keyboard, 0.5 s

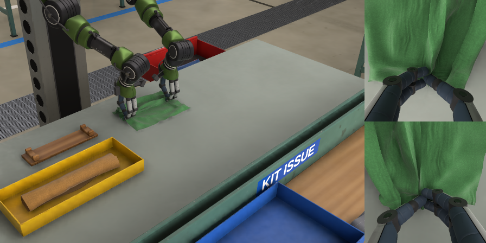R -191 907 1437, 1 100 -1, 68 -2 -73, 0, tips 0 -6 144, 12 2 146, -12 3 146. L -38 907 1578, 1 100 -2, -68 2 73, 0, tips 0 6 144, 12 -3 146, -12 -5 146. Base. Camera 1724, 1 54 84, 100 -2 0

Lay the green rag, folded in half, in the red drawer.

R> a2 r24 w2 k7 l6 L> a2 r25 w1 k7 l7
